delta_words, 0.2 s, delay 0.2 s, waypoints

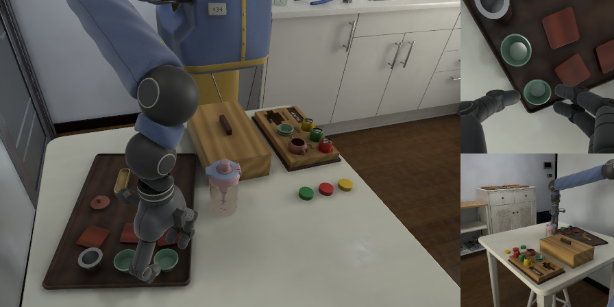R -109 592 404, 0 100 0, 44 0 90, 55, tips 0 -39 164, 15 38 165, -15 38 165. Camera 636, 2 62 78, 100 -3 0

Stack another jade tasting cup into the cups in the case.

R left 1 down 16 tipaway 0 close 7t500502498i500497497m500497497
